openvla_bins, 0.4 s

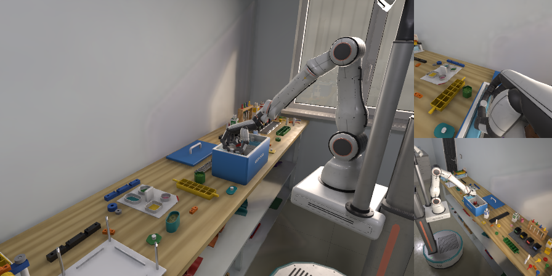R 122 74 1290, -27 96 -4, -87 -23 43, 5, tips 25 47 155, 26 82 157, 9 64 89, -14 60 79, -31 60 72. Base. Camera 666, 2 -94 -35

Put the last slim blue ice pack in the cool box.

127 146 135 128 128 128 0 128 128 128 128 128 128 128 128 128 128 128 128 128 128 128 128 128 128
